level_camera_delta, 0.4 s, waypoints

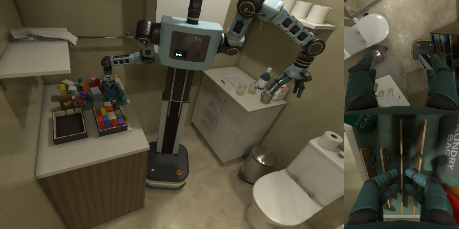R -385 813 1217, 0 100 0, -91 0 -41, 13, tips 19 -15 131, 19 15 131, -19 15 131, -19 -15 131. L 597 404 741, 0 100 0, -100 0 1, 112, tips 19 66 131, 19 -66 131, -19 -66 131, -19 66 131. Base. Camera 863, 8 64 77, 99 -13 0

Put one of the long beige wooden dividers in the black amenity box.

R500507500500500500494t500505500i500495500m500495500r500505500 L500500500 B500500500
